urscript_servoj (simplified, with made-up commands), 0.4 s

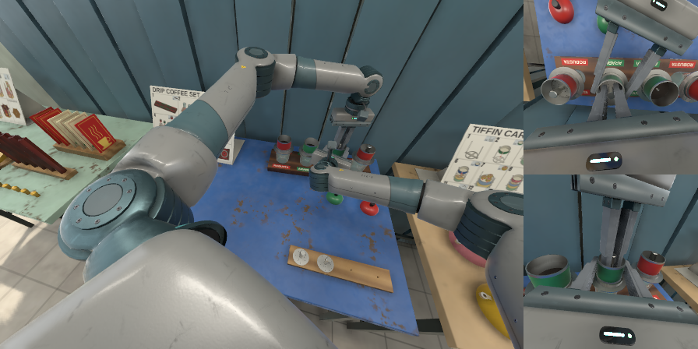R joints 82 -8 -112 85 4 -80 110, 729 219 124, 95 21 -25, 21 -98 0, 57. L joints 96 30 -102 74 98 -83 -93, 726 219 126, 0 0 -100, -69 73 0, 14. Torso joints 675. Base. Head 44 49. Camera 113 56 597, 47 46 -75, 70 -72 0
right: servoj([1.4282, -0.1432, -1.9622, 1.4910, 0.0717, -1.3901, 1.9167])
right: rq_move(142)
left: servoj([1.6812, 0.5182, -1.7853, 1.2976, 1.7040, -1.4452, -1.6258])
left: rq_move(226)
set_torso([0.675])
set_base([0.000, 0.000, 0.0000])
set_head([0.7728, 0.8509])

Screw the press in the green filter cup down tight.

right: servoj([1.4270, -0.1428, -1.9631, 1.4907, 0.0709, -1.3883, 1.9174])
right: rq_move(159)
left: servoj([1.6568, 0.5216, -1.7473, 1.2941, 1.6785, -1.4622, -2.6982])
left: rq_move(255)
set_torso([0.677])
set_base([0.000, 0.000, -0.0004])
